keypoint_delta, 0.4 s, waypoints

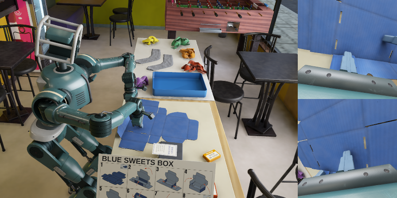R -19 937 1185, 16 93 33, -17 35 -92, 0. L -64 921 1317, 16 98 -14, -23 -10 -97, 0. Base. Camera 964, 2 54 84, 100 -3 0

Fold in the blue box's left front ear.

R499510502502499502500502494 L540453509498500496500501504 B500500500
